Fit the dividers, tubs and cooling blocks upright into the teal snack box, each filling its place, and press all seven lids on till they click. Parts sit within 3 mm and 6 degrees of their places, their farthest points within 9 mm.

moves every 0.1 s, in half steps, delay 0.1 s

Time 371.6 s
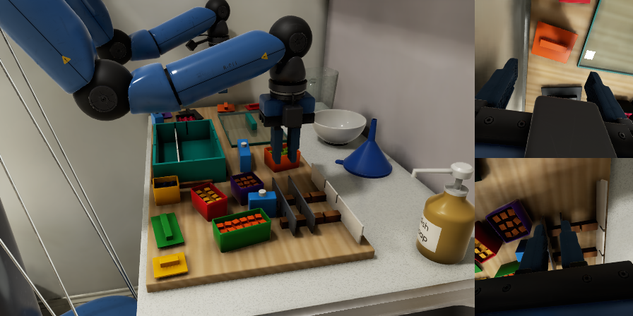C526 R528585418499600500598500519021e450542400 L488586551500600500519500402094e419545514

R591510445
R572508456
R544506471
R521502487
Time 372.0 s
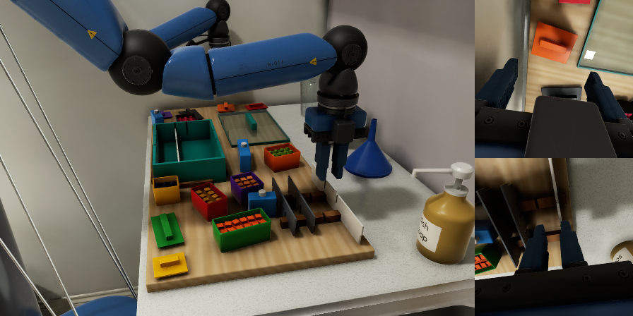C526 R546588407499600500598501519021e466530397 L488586551500600500519500402094e419545514

R508500496
R502498500
hold
hold
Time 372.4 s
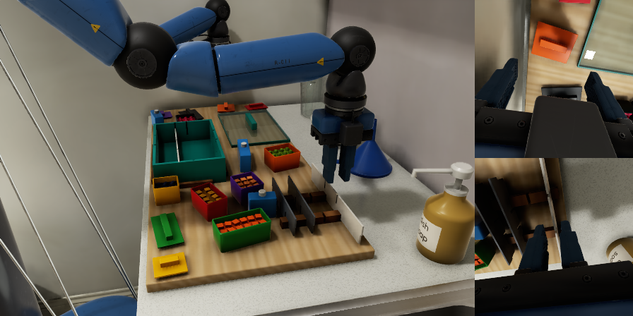C526 R548588406500600500598500519021e469528396 L488586551500600500519500402094e419545514

hold
hold
R500506500
R500512500
R500524500
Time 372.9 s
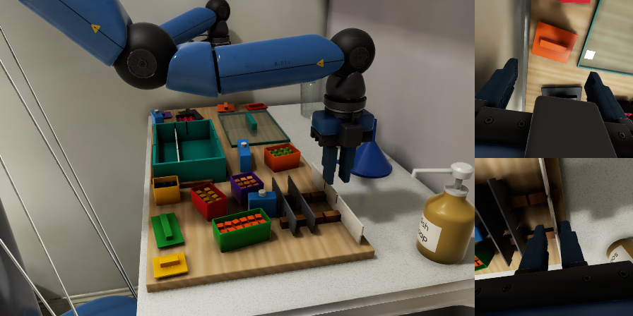C526 R548589406500600500598500519021e469528396 L488586551500600500519500402094e419545514

R498534500
R498534500
R500528500
R500518500
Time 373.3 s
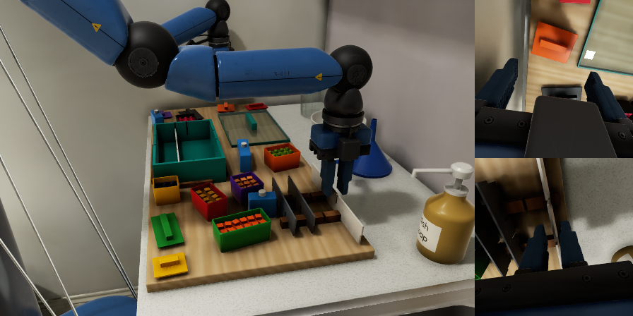C526 R548596406500600500598500519021e469527396 L488586551500600500519500402094e419545514

R500508500
hold
hold
R498500500500500500479
hold
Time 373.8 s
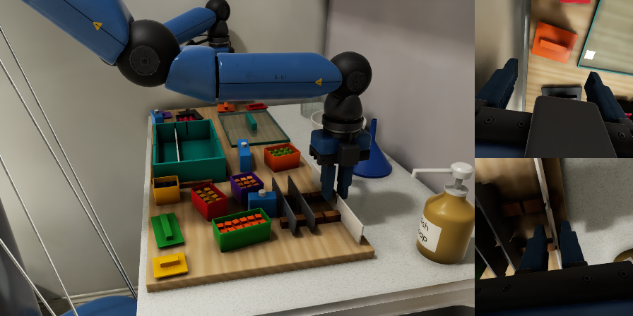C526 R548597406500600500598500519021e470527396 L488586551500600500519500402094e419545514

hold
hold
hold
hold
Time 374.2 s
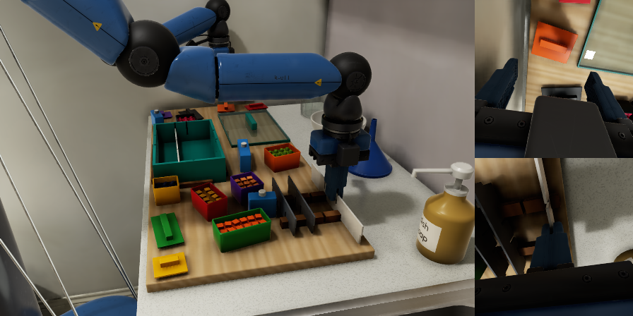C526 R548598406500600500598500519002e469527396 L488586551500600500519500402094e419545514

hold
hold
R500490500
R500476500
R496452502
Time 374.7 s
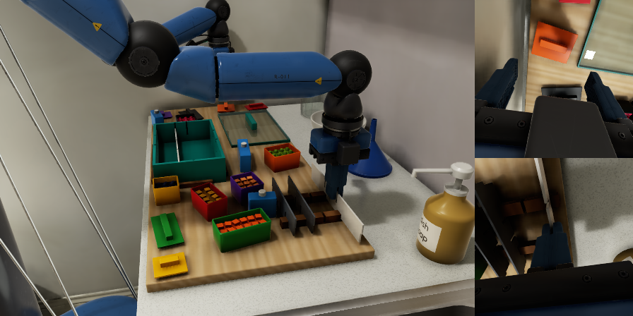C526 R548596406500600500598500519002e469527396 L488586551500600500519500402094e419545514

R486430509
R463426526
R438436544
R413458559
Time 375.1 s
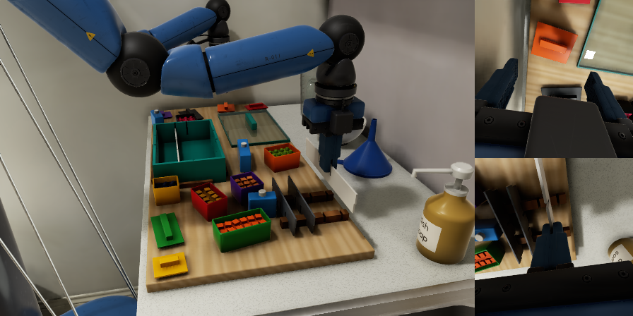C526 R543582410501600500598499519002e465531397 L488586550500600500519500402094e419545514

R400478572
R394494574
R394500574502500498500
R392502574504500494500
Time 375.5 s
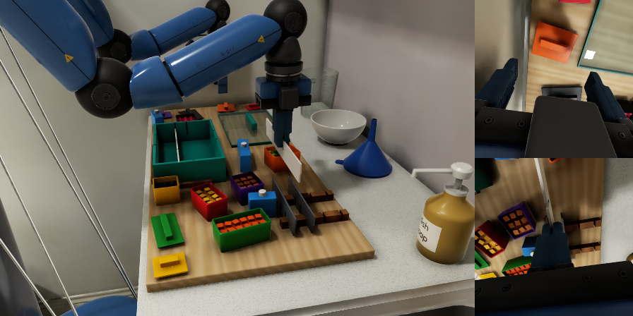C526 R521578425501600500598499519002e450541402 L488586551500600500519500402094e419545514

R390502574506500492500
R392502572506500494500
R394504572506500496500
R394508574506500500500
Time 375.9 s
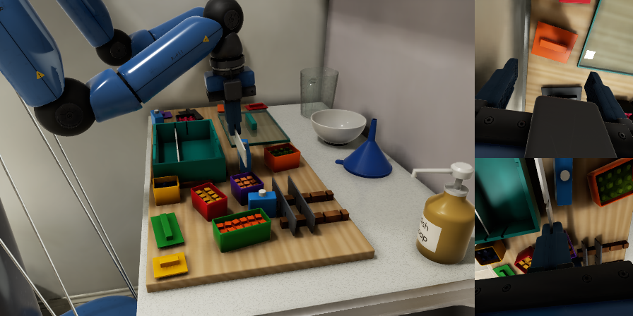C526 R498578441507600503598492519002e431549403 L488586551500600500519500402094e419545514

R398512574
R411510563502500504500
R429508550502500504500
R454506533
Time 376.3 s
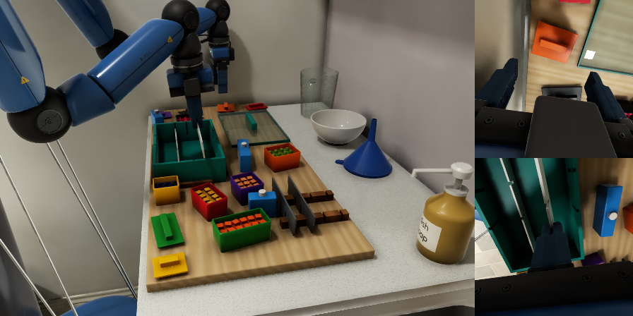C526 R477579456507600506598492519002e420552402 L488586551500600500519500402094e419545514

R477504517
hold
hold
R500500500
